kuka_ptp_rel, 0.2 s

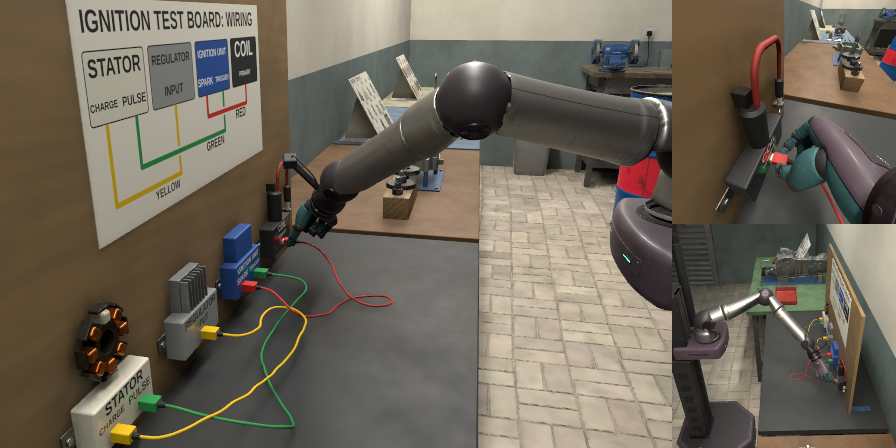R joints -21 78 -54 74 30 14 91, 737 -197 75, 58 0 -82, 0 -100 0, 2, tips 12 36 123, 15 62 125, 7 45 63, -10 43 56, -22 42 51. Torso joints 703. Base. Camera 384 954 515, 21 -92 -32, -98 -22 0

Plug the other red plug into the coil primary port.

PTP_REL {A1 -0.03, A2 -0.03, A3 0.07, A4 0.16, A5 0.00, A6 -0.15, A7 -0.02}
GRIP(4.8)
SET_thumb({thumb_x -0.5, thumb_y -11.4, thumb_z 2.2})
SET_index({index_x -0.7, index_y 12.6, index_z 2.3})
